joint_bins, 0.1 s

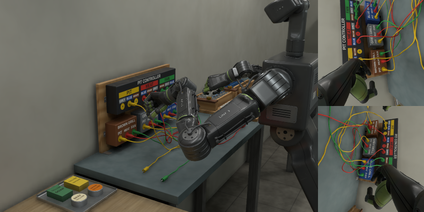R joints 38 61 -40 138 28 -75 -3, 463 -246 188, 57 -45 -69, 64 77 2, 9, tips 17 30 107, 18 64 108, 6 44 74, -10 40 65, -22 39 60. L joints 43 47 -41 125 23 -79 -9, 529 232 186, 54 49 -68, -69 72 -2, 8, tips 18 -30 106, 18 -64 108, 7 -43 74, -10 -40 66, -21 -39 60. Torso joints 469. Base. Camera -276 1438 653, 50 -82 -28, -85 -52 0

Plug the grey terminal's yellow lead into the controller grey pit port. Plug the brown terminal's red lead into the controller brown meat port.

112 134 128 132 110 122 148 25 128 128 128 128 128 128 128 128 128 128 128 128 128 128 128 118 128 127 129 112 119 143 22 128 128 128 128 128 128 128 128 128 128 128 128 128 128 128 128 128 128 128
